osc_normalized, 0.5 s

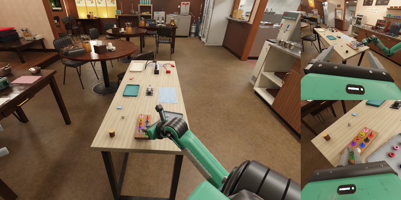R 545 -411 62, 82 3 -57, 4 -100 0, 19. L 643 65 253, 4 -100 -7, -100 -4 -1, 110. Camera 121 -60 597, 62 -56 -55, -67 -75 0

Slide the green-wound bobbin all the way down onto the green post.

[0.000, -0.005, -0.068, 0.000, 0.000, 0.000, 1.00, 0.000, -0.001, 0.000, 0.000, 0.000, 0.000, -1.00]
